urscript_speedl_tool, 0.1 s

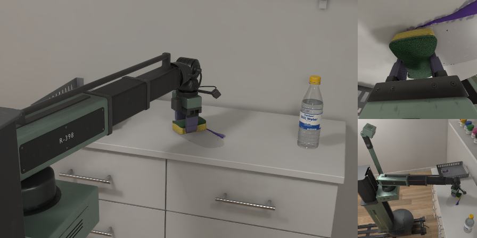R 39 628 1648, 1 100 0, 51 -1 -86, 50. Base. Camera 646, 1 35 94, 100 -2 0

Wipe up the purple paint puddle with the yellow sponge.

speedl(in_tool([-0.093, 0.060, -0.001, 0.00, 0.00, 0.00]), a=5)
rq_move(125)
set_base([0.000, 0.000, 0.00])
